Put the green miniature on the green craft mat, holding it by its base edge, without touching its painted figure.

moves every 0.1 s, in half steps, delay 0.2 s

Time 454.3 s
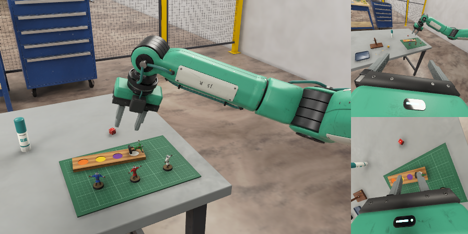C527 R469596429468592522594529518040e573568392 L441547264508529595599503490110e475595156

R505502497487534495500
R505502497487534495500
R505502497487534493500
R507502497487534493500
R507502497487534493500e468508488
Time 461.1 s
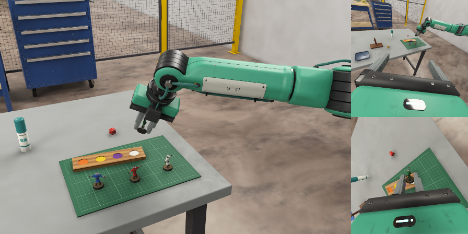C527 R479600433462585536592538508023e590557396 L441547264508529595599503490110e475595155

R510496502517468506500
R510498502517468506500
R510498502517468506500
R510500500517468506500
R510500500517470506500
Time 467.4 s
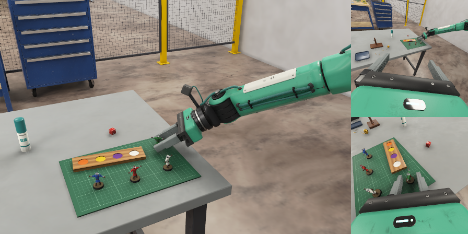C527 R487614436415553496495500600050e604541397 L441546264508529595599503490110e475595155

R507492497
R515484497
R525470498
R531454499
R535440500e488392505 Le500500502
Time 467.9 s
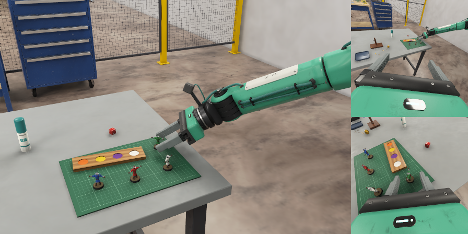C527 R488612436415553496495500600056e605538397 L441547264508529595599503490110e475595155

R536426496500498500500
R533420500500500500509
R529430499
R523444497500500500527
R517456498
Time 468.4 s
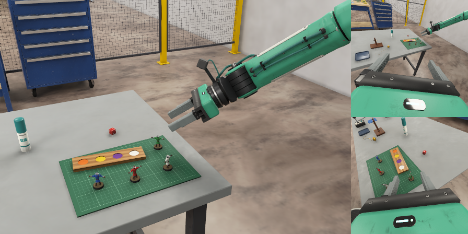C527 R497595437416553496495499600065e604511397 L441547264508529595599503490110e475595155

R511466498500498502524
R507478497
R505488497500500500500
hold
hold
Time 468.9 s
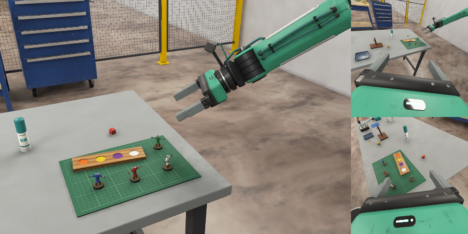C527 R500586437415553496495500600110e606500394 L441546264508529595599503490110e475595156

hold
hold
hold
hold
hold
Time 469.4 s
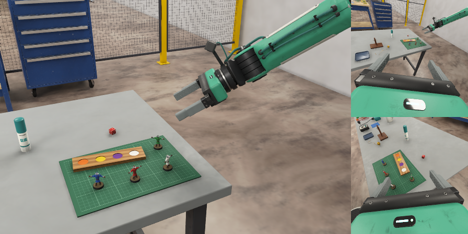C527 R500585437415553496495500600110e606499394 L441546264508529595599503490110e475595155

hold
hold
hold
hold
hold
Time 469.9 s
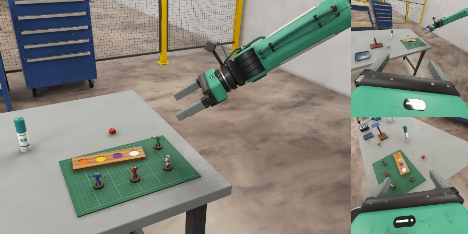C527 R500585437415553496495500600110e606499394 L441546264508529595599503490110e475595155

done
